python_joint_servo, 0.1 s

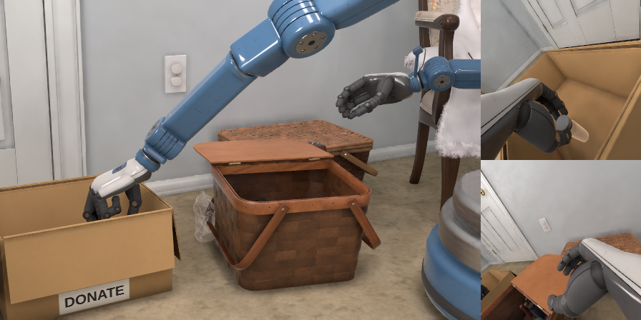R joints 28 27 -65 101 11 -26 96, 631 156 395, -2 85 -53, 100 3 2, 62, tips 21 25 177, 30 108 178, 6 108 178, -18 109 173, -39 112 155. L joints 41 55 -89 34 49 -24 89, 606 914 155, 2 3 -100, -41 -91 -3, 31, tips 20 -38 176, 33 -90 178, 8 -90 178, -15 -61 79, -31 -60 72. Torso joints 20. Camera -818 1391 807, 82 -48 -30, -50 -87 3
right.servo_j([0.488, 0.470, -1.138, 1.756, 0.189, -0.446, 1.679])
right.gripper.move(0.062)
right.move_thumb(0.021, 0.025, 0.177)
right.move_index(0.030, 0.108, 0.178)
right.move_middle(0.006, 0.108, 0.178)
right.move_ring(-0.018, 0.109, 0.173)
right.move_little(-0.039, 0.112, 0.155)
left.servo_j([0.716, 0.952, -1.547, 0.588, 0.858, -0.427, 1.559])
left.gripper.move(0.031)
left.move_thumb(0.020, -0.038, 0.176)
left.move_index(0.033, -0.090, 0.178)
left.move_middle(0.008, -0.090, 0.178)
left.move_ring(-0.015, -0.061, 0.079)
left.move_little(-0.031, -0.060, 0.072)
torso.move(0.020)

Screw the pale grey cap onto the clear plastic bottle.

right.move_ring(-0.018, 0.108, 0.173)
left.servo_j([0.715, 0.950, -1.547, 0.586, 0.855, -0.426, 1.562])
left.gripper.move(0.035)
left.move_thumb(0.020, -0.036, 0.176)
left.move_index(0.033, -0.093, 0.178)
left.move_middle(0.008, -0.093, 0.178)
left.move_ring(-0.014, -0.060, 0.079)
